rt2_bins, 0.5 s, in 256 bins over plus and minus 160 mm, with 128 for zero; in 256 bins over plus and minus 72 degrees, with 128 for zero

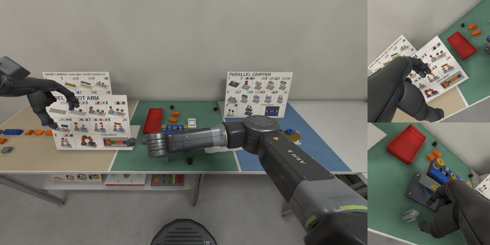R 411 84 948, 0 0 -100, 100 -9 0, 18, tips 15 24 125, 15 70 126, 6 44 74, -10 40 66, -21 39 60. L 366 360 1215, 0 0 -100, -100 0 0, 76, tips 15 -1 124, 24 -92 125, 6 -92 125, -10 -40 66, -22 -39 59. Base. Head 0 45. Camera 73 3 1471, 71 0 -71, 0 -100 0

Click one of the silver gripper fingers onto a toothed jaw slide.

0 129 136 92 128 128 126 226 128 133 128 128 123 128 128 128 128 128 128 128 128 128 128 128 128 128 128 128 128 52 128 128 128 128 128 128 128 128 128 128 128 128 128 128 128 128 128 128 128 128
